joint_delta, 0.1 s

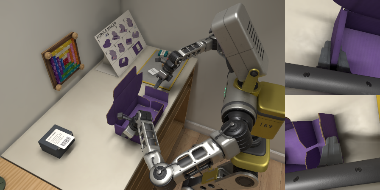R joints 71 61 -80 116 -109 59 69, 466 -184 78, 39 33 -86, -12 -91 -40, 0. L joints 61 42 -75 105 -136 73 56, 521 154 30, 50 -7 -86, -12 -99 0, 9. Torso joints 364. Base. Camera 178 819 1010, 25 -68 -69, -94 -34 0

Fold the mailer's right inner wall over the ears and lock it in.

R411554512488528305454500 L474502487485457462515498 T498 B500500500
